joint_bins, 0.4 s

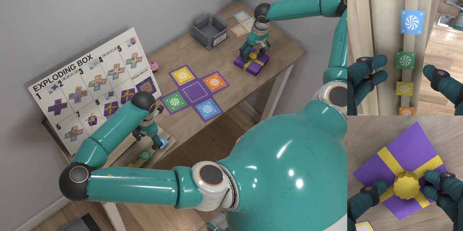R joints 129 83 -120 101 105 -63 -39, 507 -345 821, -1 -1 -100, 25 97 -1, 48, tips 0 -33 146, 12 33 147, -12 31 147. L joints 111 89 -81 133 -82 81 -97, 385 244 881, 0 1 -100, -97 -25 0, 47, tips 0 32 145, 12 -31 147, -12 -31 147. Torso joints 388. Base. Camera -162 503 2021, 43 -29 -85, -56 -83 0

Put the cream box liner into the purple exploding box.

134 128 123 129 131 127 127 98 128 128 128 128 127 128 128 128 128 128 128 128 128 128 128 128 95 128 128 128 128 128 128 128 128 128 128 128 128 128
